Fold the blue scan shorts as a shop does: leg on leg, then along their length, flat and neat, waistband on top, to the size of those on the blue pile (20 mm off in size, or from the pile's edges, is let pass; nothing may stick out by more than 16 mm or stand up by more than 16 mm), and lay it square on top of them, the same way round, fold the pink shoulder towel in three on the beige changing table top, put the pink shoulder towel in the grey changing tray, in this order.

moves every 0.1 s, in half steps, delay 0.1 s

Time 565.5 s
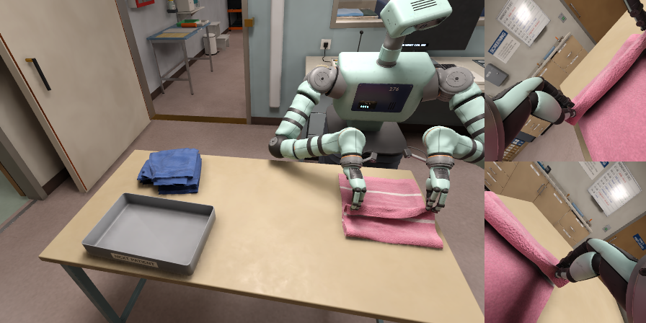C537 R579647388496596472488471405000t512532605i518543606m503545606e532643466 L630645382492596472525529593000t513470604i518458605m503457606e710633423

R500502506 L503502508
R501500504 L501498504
hold
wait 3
L501498502498500501500
R500496500 L500498500
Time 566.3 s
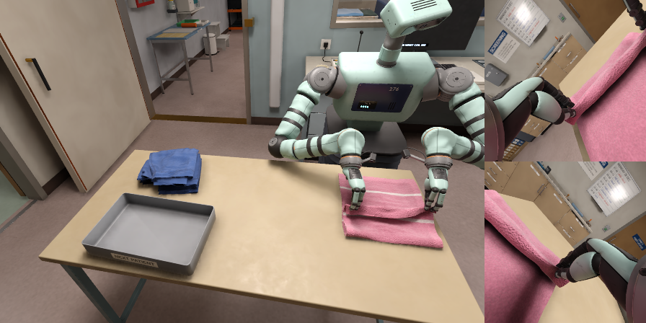C537 R579648389496596471488471405000t512532605i518543606m503545606e531644468 L630646383492596473525528593000t513470604i518458605m503457606e710634424

hold
hold
L499496503
hold
R501496502 L501494502
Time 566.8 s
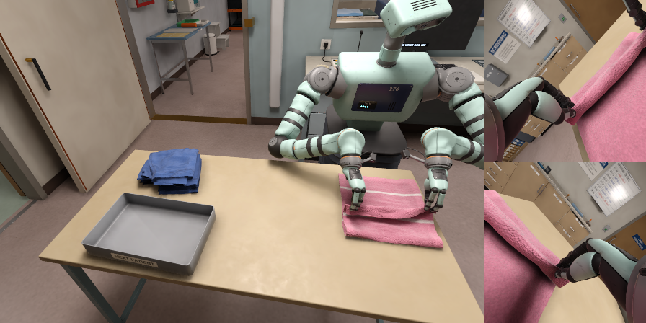C537 R579648388496596471488471405000t512532605i518543606m503545606e531644467 L630646383492596472525529592000t513470604i518458605m503457606e710635424

R500494500 L500494500
R499490496 L501490496
R498488494502500499500 L499486492502500499500
R497484491504500499500 L498482488504500499500
R495480487 L497478484e492478484
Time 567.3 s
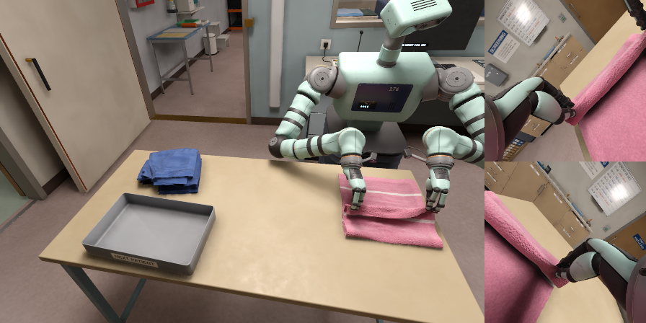C537 R578647387496596472488472405000t512532605i518543606m503545606e532643466 L630644381492596473525528593000t513470604i518458605m503457606e710634423

R497478484504500499500e499480479 L495476480503500497500
R495476480504500499500 L497474478
R493476479504500499500 L496470476504500499500
R495476480504500499500 L496472476504500499500
R495476480504500499500 L495472474504500499500
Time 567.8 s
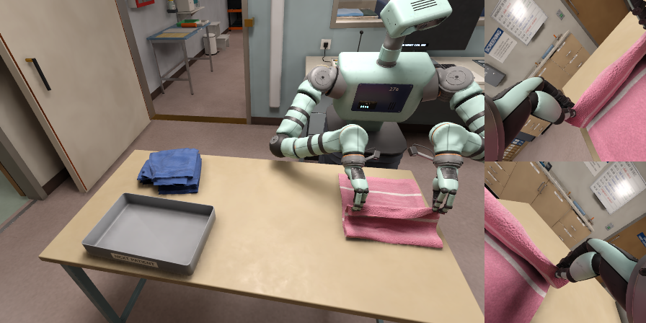C537 R577641382497597476488476404000t512532605i518543606m503545606e532638461 L629638375494597477525524594000t513470604i518458605m503457606e707628419

R495476480504500499500 L495472474504500499500
R497478478504500501500 L495474472504500501500
R497480478504500501500 L495476472
R494486477 L494484470502500499500
R495494472502500499500 L493492467504500499500
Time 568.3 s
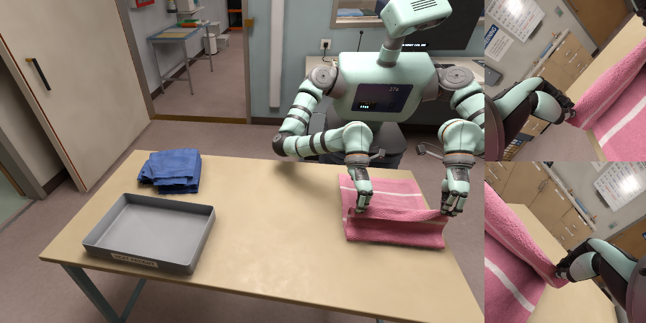C537 R576636375498598480488480403000t512532605i518543606m503545606e534633455 L627632366495598480526520595000t513470604i518458605m503457606e703622415

R494500470502500499500 L495500466
R494504470502500499500 L495504466500500500500
R497506480 L496506476
R499506496498500501500 L499506496
R503504514496500501500 L504506518498500501500
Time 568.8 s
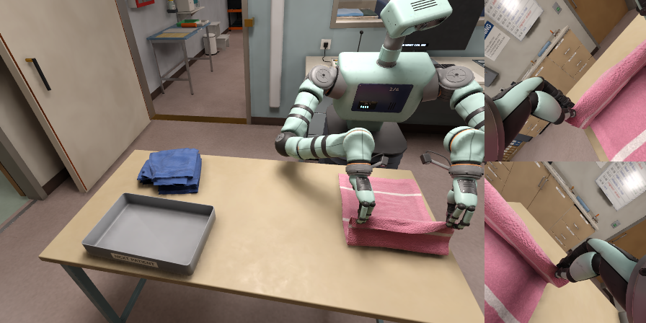C537 R574638368498598482488482402000t512532605i518543606m503545606e536630452 L625634358496598483526518595000t513470604i518458605m503457606e699620414

R506504530496500501500 L507506533496500501500
R507506533496500499500 L508508542494500502500
R506508530496500499500 L507512540
R505510526496500501500 L507516533496500499500
R504512524496500501500 L507518532496500499500
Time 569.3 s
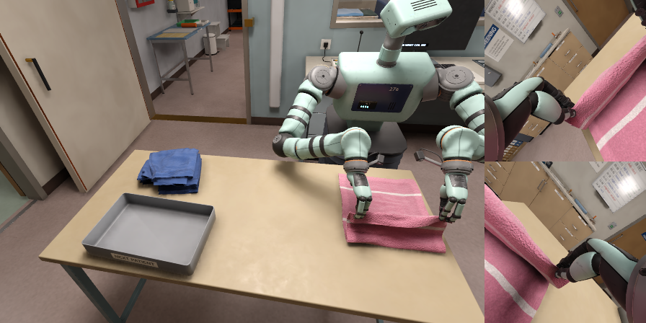C537 R576641374498598478488478403000t512532605i518543606m503545606e534635456 L627637367494598479526522594000t513470604i518458605m503457606e703624416

R505512521496500501500 L506518530496500501500
R505514521496500501500 L506520530496500501500
R503514522496500499500 L506522530496500501500
R503514522 L506520530
R503514522496500501500 L506520530498500501500
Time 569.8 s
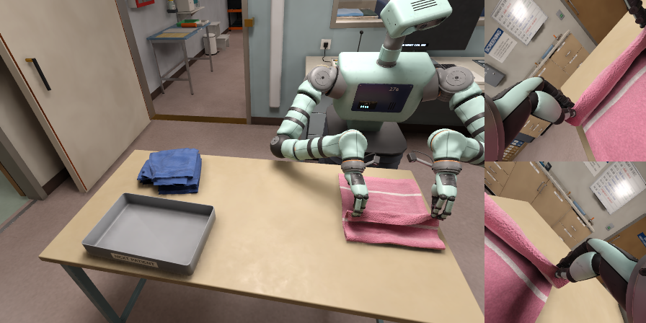C537 R577645380497597474488474404000t512532605i518543606m503545606e533639461 L629643374493597475525526593000t513470604i518458605m503457606e707630420

R505516521496500501500 L505522528496500501500i495531479e513514512
R506518523496500501500 L505522528496500501500e513512512
R504518524 L507522527496500499500
R504516524498500501500 L507520525
R505516521497500499500 L505518526498500501500
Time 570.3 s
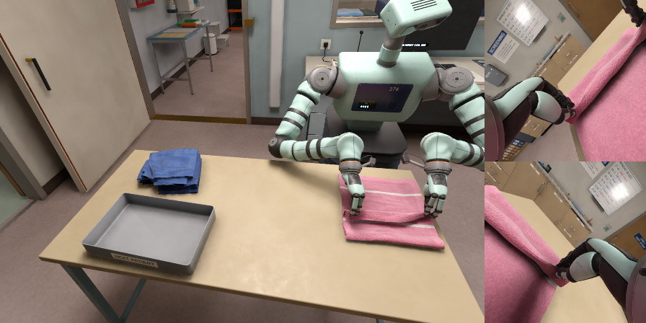C537 R578651386497596472488471405000t512532605i518543606m503545606e532644467 L630650381493596472525529592000t513470604i518458605m503457606e710635424

R505514520496500499500 L503514522
R504510518 L504512518498500501500
R500496500500500500500 L499492498500500500500
L497486491
hold
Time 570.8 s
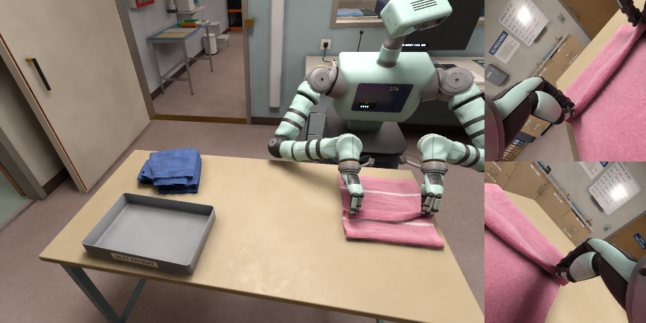C537 R578652387497596471488470405000t512532605i518543606m503545606e531645469 L631652384492595471525530592000t513470604i518458605m503457606e712638427

L501496502
hold
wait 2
Re490488497
Re468460486
Re452434478
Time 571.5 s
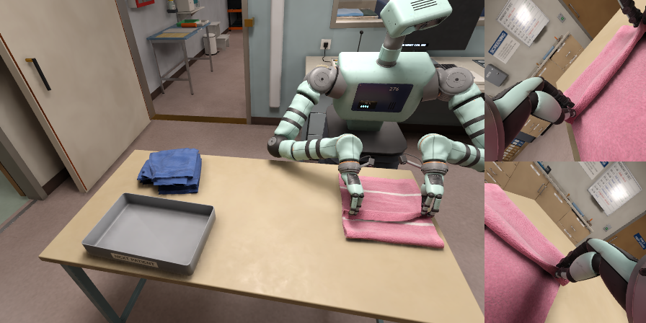C537 R578652387497596471488470405000t512532605i518543606m503545606e530644469 L630652384492595471525530592000t513470604i518458605m503457606e711637427

Re454424476
Re462420475
R501496504e471430478
Re485460488
hold
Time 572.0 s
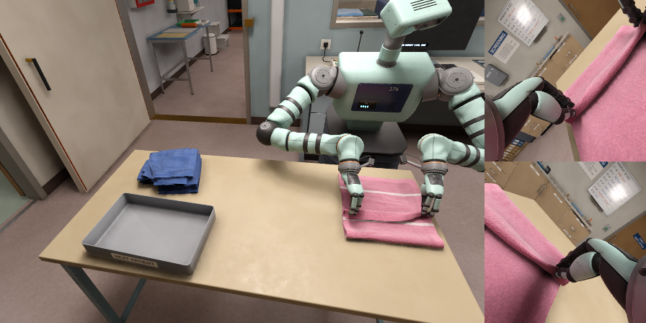C537 R578652387497595470488470405000t512532605i518543606m503545606e520625463 L630652384492595471525530592000t513470604i518458605m503457606e711637427

hold
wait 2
R500498500 L500498500502500499500
R499506498508500499500 L500506494508500497500
R499512498515500499500 L500514487514500497500
R500506500510500499500 L499510490510500499500
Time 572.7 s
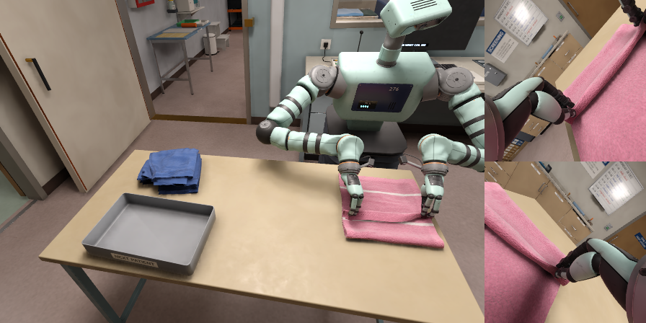C537 R578653387497596473488473404000t512532605i518543606m503545606e519623462 L630653383493596474525527593000t513470604i518458605m503457606e711637426

hold
hold
hold
R500498500 L500496500
R499496498 L499492498
R499492496501500502500 L501488496
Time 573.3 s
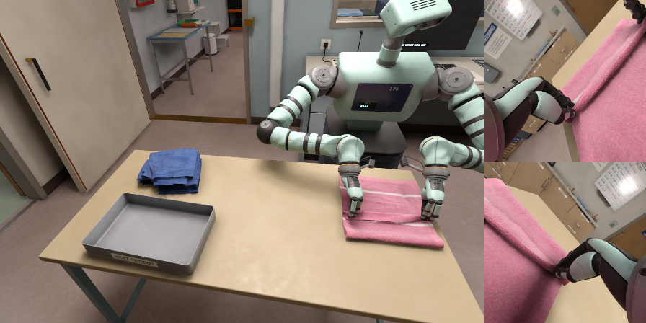C537 R578654387498597478488477403000t512532605i518543606m503545606e520623462 L630654382494597478525522594000t513470604i518458605m503457606e710637426

R498488494 L500482494
R499482492 L499476492
R499478490 L498472488
R498476488502500499500 L497470486502500499500
R497476486 L497468484
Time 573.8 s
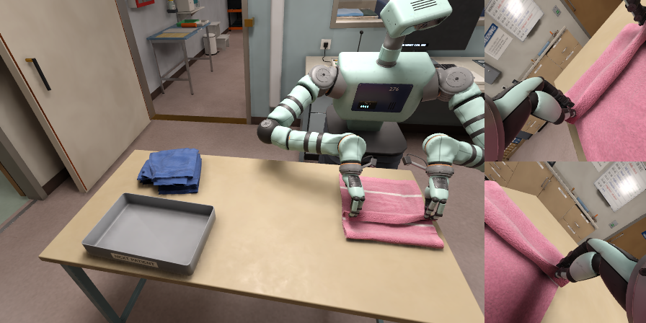C537 R578651385497598478488478403000t512532605i518543606m503545606e520621460 L630650379494597478525522594000t513470604i518458605m503457606e709634424

R499476484 L496468482
R499476484 L496468482
R497476484501500502500 L496468482502498499500
R497474484503500501500 L495466480e488474483
R497472486 L497466480502500499500
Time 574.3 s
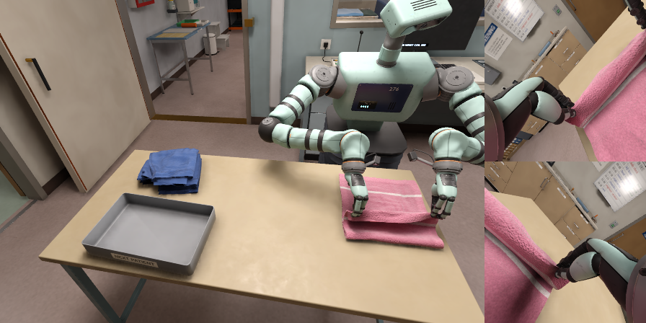C537 R577645380497598479488479403000t512532605i518543606m503545606e522617457 L628642374495598480525521595000t513470604i518458605m503457606e705629420

R497472484 L497466480
R498472482502500499500 L497466478
R498474482 L496470476502500499500
R496478482 L496474476
R496484482502500499500 L494478477502500499500
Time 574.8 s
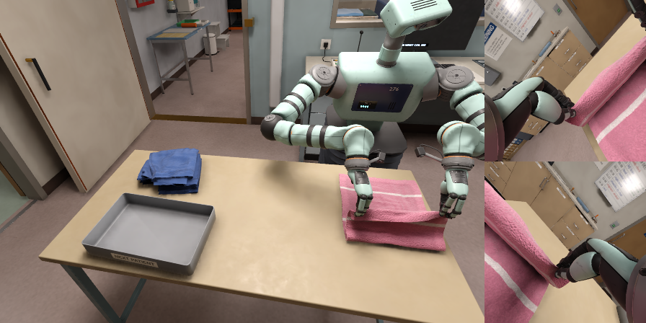C537 R576639374497598482488481402000t512532605i518543606m503545606e523613453 L627634367495598482525518595000t513470604i518458605m503457606e702623416

R497490478 L495486472
R495496474503500501500 L495494468502500499500
R494498470503500501500 L494500464502500499500
R493502468504500499500 L493502462502500499500
R496504476 L495502474502500499500
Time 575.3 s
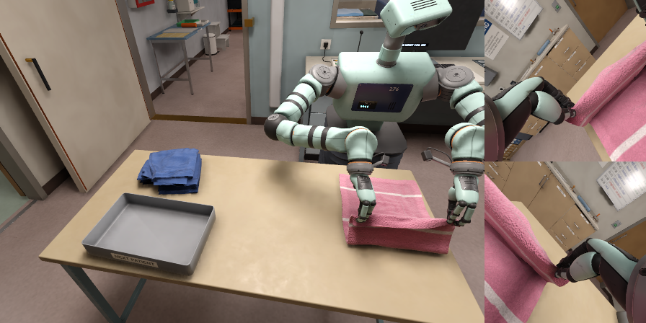C537 R574637367497599484488484402000t512532605i518543606m503545606e526611450 L625632358496599485525516595000t513470604i518458605m503457606e698619413

R499502490 L498504488
R503502509 L501504510
R505502528 L507504532498500501500
R507504533498500501500e487502511 L509506539
R507506533498500501500 L509508539498500501500
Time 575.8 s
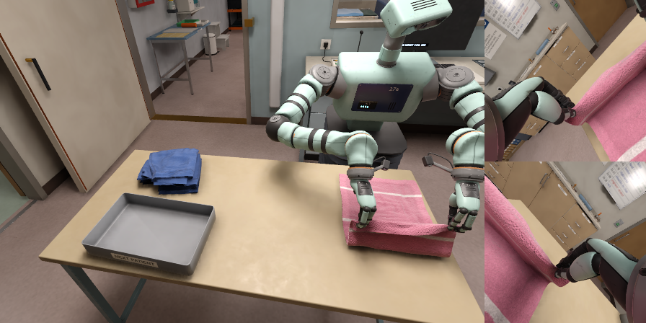C537 R574639366498599485488485402000t512532605i518543606m503545606e527612450 L625634357497599485526515595000t513470604i518458605m503457606e697620414

R505506528498500501500 L507512533498500501500
R503508522498500501500 L506516530498500501500
R503512522498500501500 L505520528498500501500
R505514521498500501500 L505522528498500501500
R505514520497500499500 L505524528498500501500
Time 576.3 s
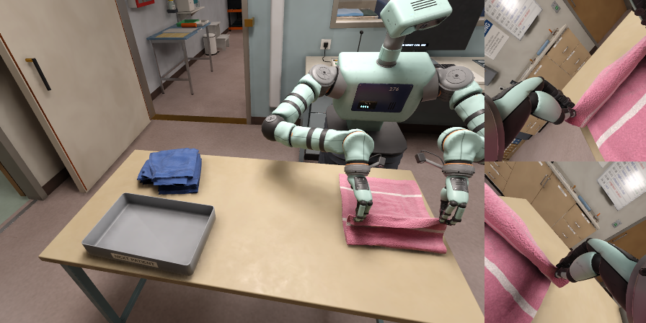C537 R575642373497598483488483402000t512532605i518543606m503545606e524614453 L627638365496598483526517595000t513470604i518458605m503457606e702625417

R505514520497500499500 L505524526498500501500
R505514521498500501500 L505522526498500501500
R503514522498500501500 L507522527498500501500
R503514522 L507520527
R504516524498500501500 L505520528498500501500
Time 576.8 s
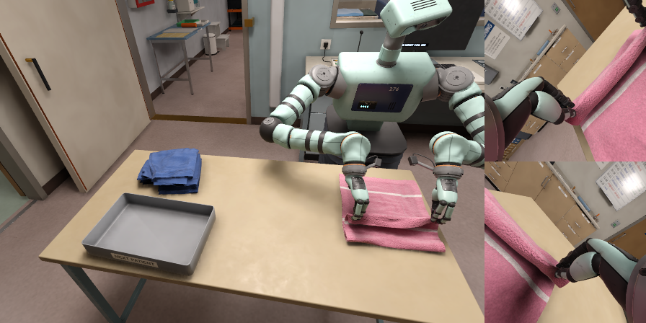C537 R577647378497598480488480403000t512532605i518543606m503545606e522618456 L628646372495598481525520595000t513470604i518458605m503457606e706631420

R504516524 L505520526e511512509
R505514521498500501500 L504518524497500499500e510508509
R504512518 L505514520e508510510
R503508516498500501500 L503508516498500501500
R502506512498500501500 L501504510
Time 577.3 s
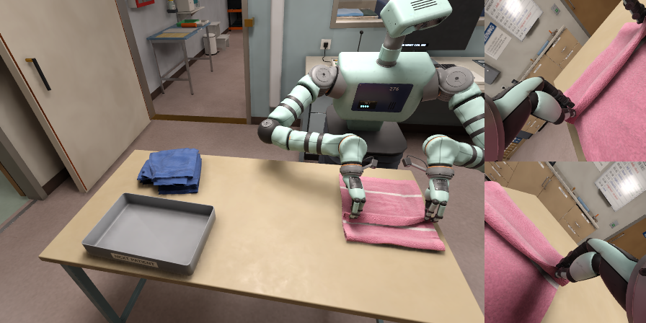C537 R577652384497598479488479403000t512532605i518543606m503545606e521621459 L630651378495598479526521594000t513470604i518458605m503457606e708634424

R503502508 L502502506i495531479
L501500504
hold
hold
R500500506 L503500508
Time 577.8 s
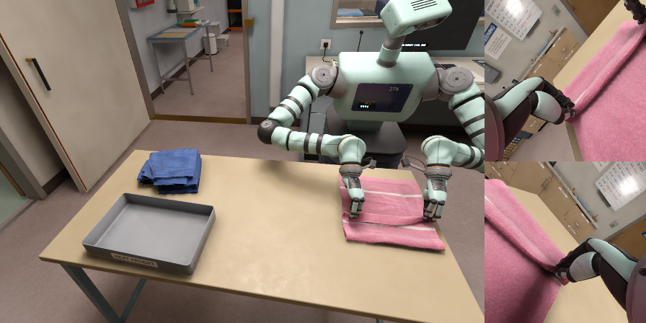C537 R578653385497598478488478403000t512532605i518543606m503545606e520622460 L630653380495598479525522594000t513470604i518458605m503457606e709635424

R501504510502500499500 L502506512503500501500
R504504511504500499500 L502506512504500501500
R503504509504500499500 L502506512
L501502510502500499500
R499498504
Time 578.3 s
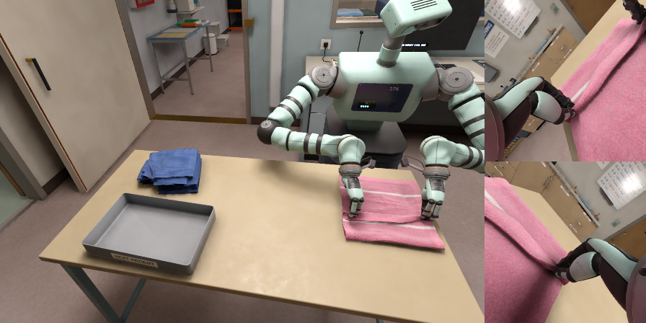C537 R578655387498598480488480403000t512531605i518543606m503545606e520623461 L630655382495598481525520595000t513470604i518458605m503457606e710637426

L501498502
hold
Rt507544470i496471481 Lt506459475i495530480
R501496504504500499500t505533482i498481490m501491494 L501496504502500499500t504470485i497520489m501508494
R502496506506500498500t502506496i500505500m501507498 L502496506504500499500t501495497i500495499m500492498
R503496508506500500500t500485499i500515499m501517499 L501496508506500498500t500513500i500480500m500484499
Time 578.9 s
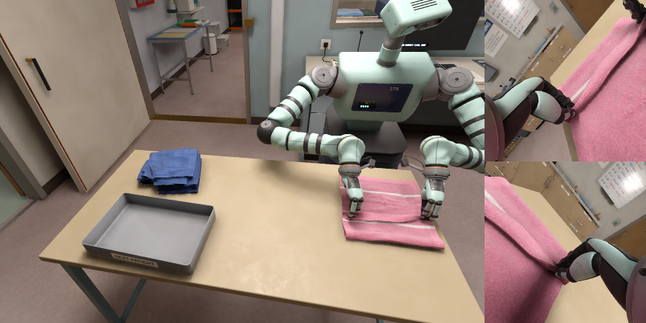C537 R578655388498598481488481402000t512531605i518543606m503545606e520622461 L630655383495598482526519595000t513470604i518458605m504456606e709637426

R503496508506500500500t501481499i500521499m501517499 L501496508506500498500t500517500i499478500m499480499
R503496508506500498500t500479500i499521498m500515500 L502496506506500498500t500519501i499480499
R503496508506500500500t500490500i500511500m500506500 L503496508506500500500t500509500i499492499m500492500
R503496508506500500500t500498500i500502500 L501496508506500500500m500498501
R503496508506500498500i500498501m500499500 L503496508506500498500i500501501
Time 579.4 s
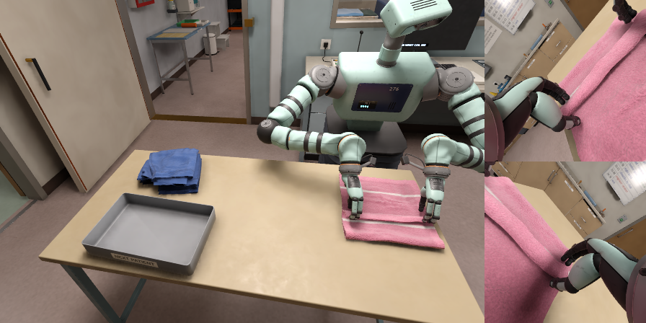C537 R579655389499599487488487402040t513513604i518566604m504565605e520621460 L631655384496599487526513596038t513486604i517435605m503435605e709637425

R501496508506500498500 L502496506506500498500t500499501
R503496508506500500500 L500496506506500498500m500501500
R502496506504502501500 L501496508506500498500
R502496506506502500500 L503496508506500498500
R503496508506500500500 L503496508506500498500
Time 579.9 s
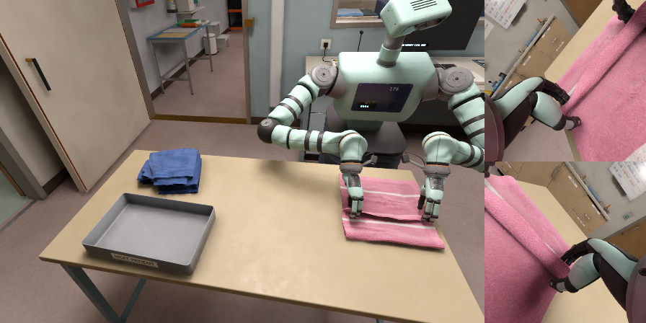C537 R579654391499600493487493401038t513514604i518564605m504564605e520620459 L631655386498600493526507596037t513486605i517436606m504436606e708636424

R503496508506500498500 L502496506506500498500
L501496504
hold
hold
hold
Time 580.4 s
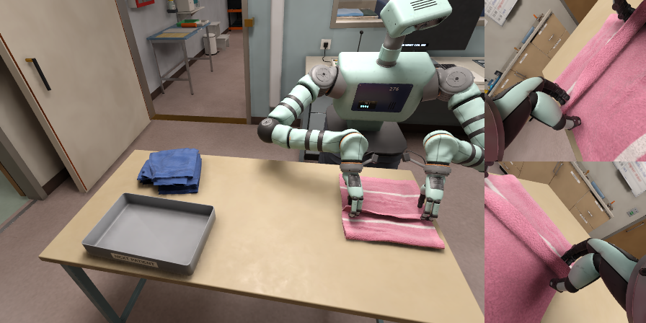C537 R579654392500600497487497401037t513514604i518564605m504564605e521620459 L631654387499600497526503596037t513485605i517436606m504436605e707635424

hold
hold
hold
hold
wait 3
R502496506t500499500i500501500m500501500 L500496506t500501500i500499500m500499500
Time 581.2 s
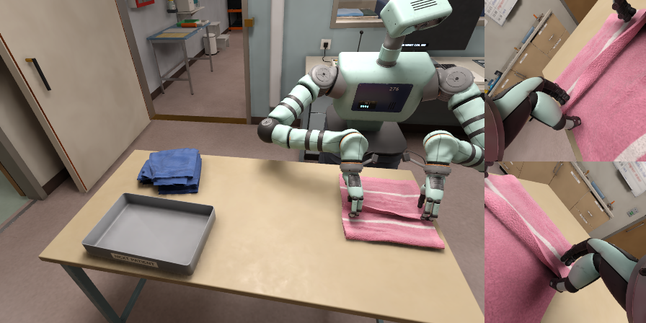C537 R579654392500600497487497401037t513514604i518564605m504564605e521620459 L631655387499600497526503596037t513485605i517436606m504436605e707636424

R503496509 L501496508
R503498514501500502500 L502496512
R502498518 L503498516
R506496523502498499500 L505498521502500499500
R508496529 L507496525
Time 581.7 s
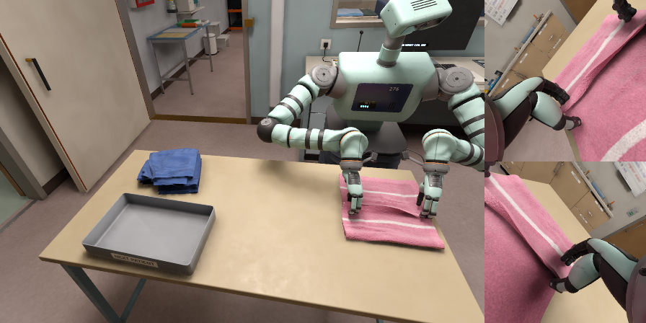C537 R580654395500600497487497401039t513513604i518565605m504565605e520620459 L632655390499600497526503596038t513486605i517435606m504435605e708636424

R507496533503500501500 L505496528502500499500
R507496533 L505496528504500499500
R507494533503500501500 L505496528
R508492535 L505494526502500499500
R507486533502500499500 L505488526i501501500
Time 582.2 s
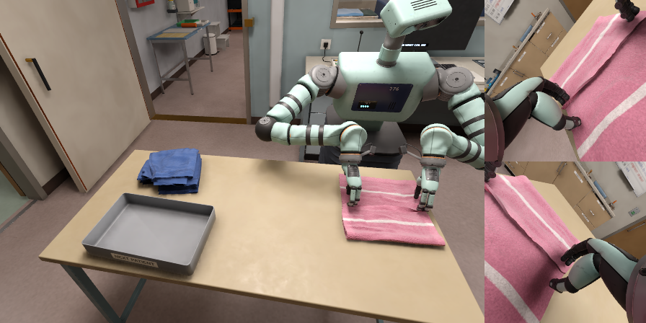C537 R582654404499600499488499401039t513513604i518565605m504565605e518619461 L633654397500600499526501597039t513486605i517435606m504435605e709637425

R507482532 L504480524
R503476520500500500500 L503474514
R499472509498500501500 L502472506498500501500
R499468503496500501500 L503468501496500501500
R499468503 L502468499
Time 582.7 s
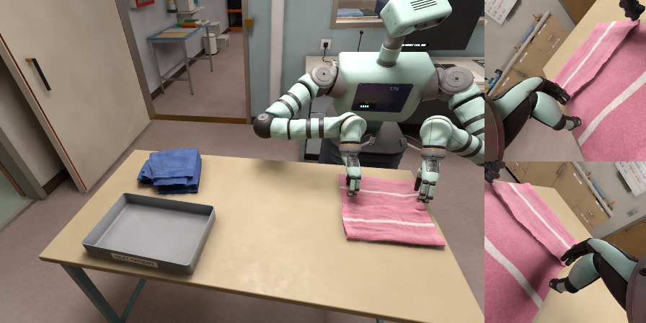C537 R582648409499600498488498401039t513513604i518565605m504565605e517616461 L634649400499600498526502597038t513486605i518435606m504435605e709635424

R499472503498500501500 L501470497498500501500
R501476502 L503474497
R501482502 L503482497498500501500
R501488502 L502488499
R501492502 L501492502
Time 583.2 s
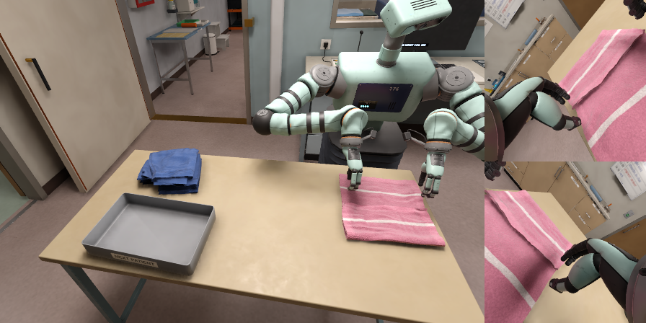C537 R582643409499600497488497401039t513513604i518565605m504565605e516612460 L634643399499600497526504596038t513486605i518435606m504435605e709630421

R501494502497500499500
hold
R501498502500500500500
B499500500
B490500500
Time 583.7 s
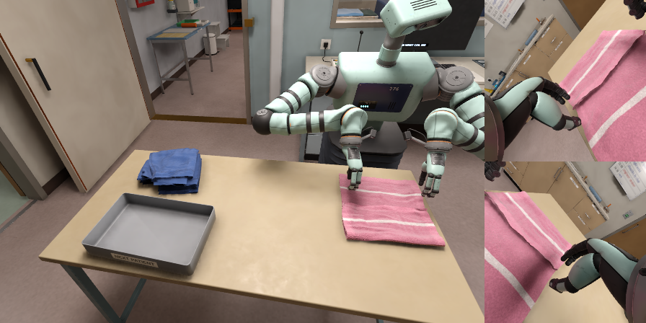C537 R582642409499600496488496401039t513513604i518565605m504565605e516612460 L634642399499600497526504596038t513486605i518435606m504435605e709630421

B475500500
B461500501
B453500501
B453500500
B460500500
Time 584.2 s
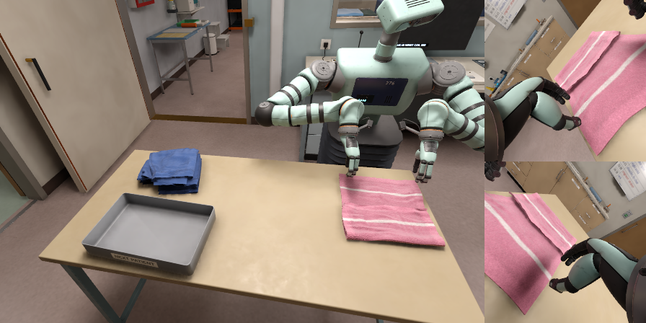C537 R586642428499600496488496401039t513513604i518565605m504565605e519611475 L638642418499600496526504596038t513486605i518435606m504435605e712630436

B475500501
hold
hold
hold
hold
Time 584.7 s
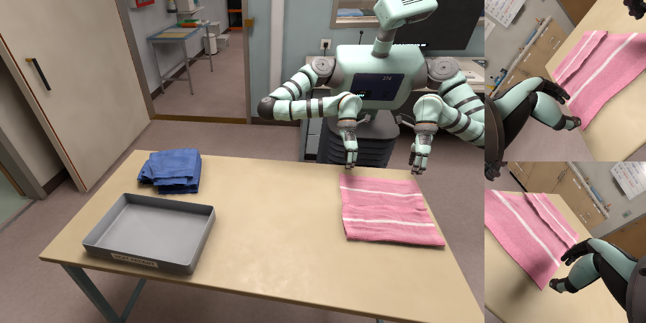C537 R588643434499600497488497401039t513513604i518565605m504565605e522612486 L640643425499600497526503597038t513486605i518435606m504435605e714630448

hold
hold
hold
hold
hold
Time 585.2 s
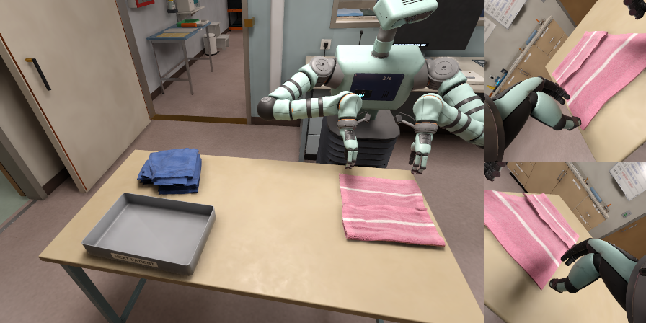C537 R588642436499600496488496401039t513513604i518565605m504565605e521612486 L640642426499600497526504597038t513486605i518435606m504435605e715630448

hold
R501498504t500504500i500496500m500496500 L501498504t500496500i499506500m500504500
R501502504t500505500i500495500m500495500 L501502502t500494500m500505500
R503508501i500495500 L501508502m500505500
R502512499t500501500i500499500m500499500 L502512499t500494499i500504499m500502499
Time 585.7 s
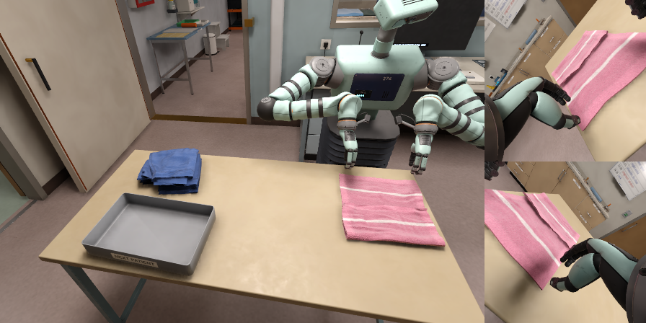C537 R588643435499600496488496401032t513517604i518561605m504561605e521612486 L640643425499600497526504597030t513482605i517440606m504439605e715630448

R502518499t500510498i500493498m500497499 L501518497t500499500i500501500m500502500
R504524501t500501500i500499500m500498500 L502522499
R504528501t500506499i500495499m500498500 L502526499i500499500
R504528501t501516495i500489497m500494498 L501528497
R504526501t500498501i500501501m500500501 L501528497
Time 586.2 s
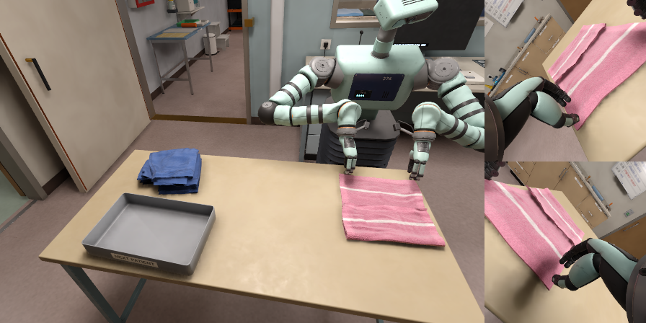C537 R588650435499600497488497401022t513523603i518556605m504559605e522617487 L640650424499600497526503597026t513480605i517442606m504441605e716635451

R504524501m500501501 L502524499
R503522501i500508502 L502520499
R503514501 L500514500
R503508501 L500508500
R503504501 L500504500
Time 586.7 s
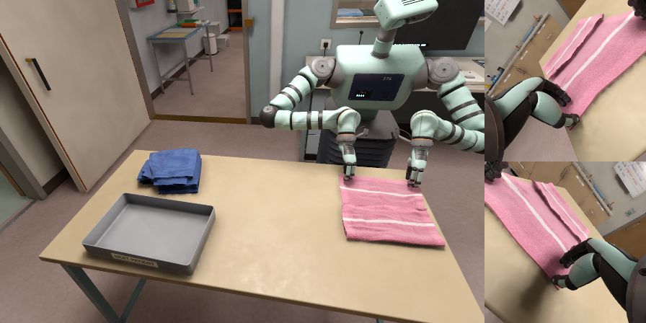C537 R589657434499600496488496401026t513520605i518559605m504558605e523621489 L640657423499600497526503597027t513480605i517441605m504441605e717638454

R501500502
hold
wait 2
R501500502 L501498502
R501502502 L501500502
R501502502 L501500502
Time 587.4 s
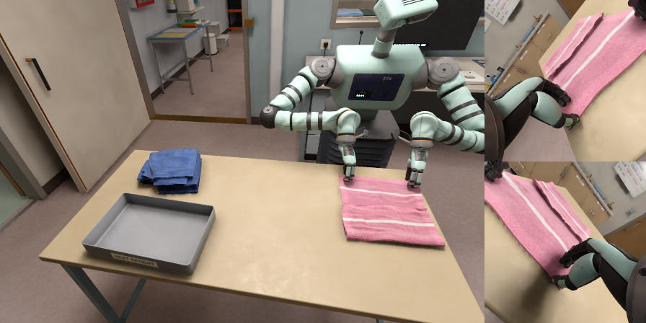C537 R589658434499600496488496401026t513520605i518559605m504558605e524622489 L640657423499600497526504597027t513480605i517441605m504441605e717639455

R501502502 L501500502
R501504502 L501502502
R501504502500502500500m500501500
Lt499500499
hold
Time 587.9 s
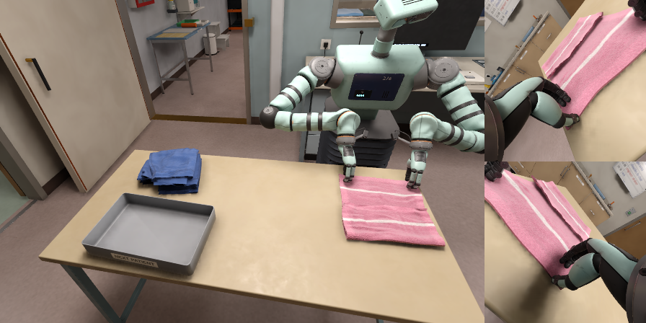C537 R589658435499600496488496401026t513520605i518559605m504559605e524623489 L640658423499600496526504597026t513480605i517441605m504441605e717639455

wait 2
R500504500t500503500i500497500m500498500 Lt500498500i500503500m500503500
R499502498t500505500i500495500m500496500 L500500500t500496501i500505500m500505500
R501502496i500495500m500496500 L499500496m500505500
R501502496t500505500i500494500m500496500 L499500496t500496500i500505500m500505500
R499502496t500504500i500494500m500496500 L499500496t500495500i500505500m500505500
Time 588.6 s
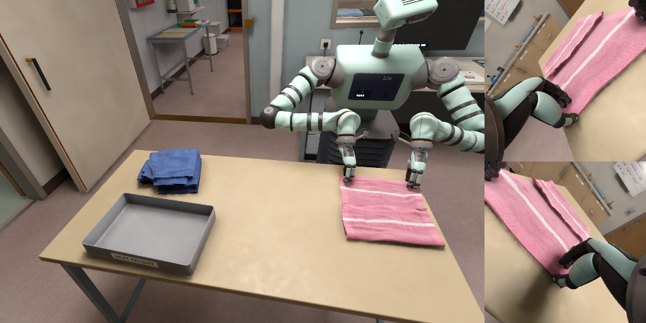C537 R589658434499600496487496401020t512523605i518555606m504556605e524623489 L640658423499600496526504597020t513478605i517445605m504445605e717639455

R499502496t500505500i500494500m500496501 L499500496t500494500i500505500m500505500
R501502496t500505500i500494500m500496501 L499500496i500506500m500505500
R501504496t500505500i500493500m500495500 L498500494t500495500i500506500m500505500
R499502496t500506500i500493500m500494500 L498500494t500494500i500506500m500505500
R498502494t500506500i500493499m500494500 L499500496t500494499i500507499m500505500
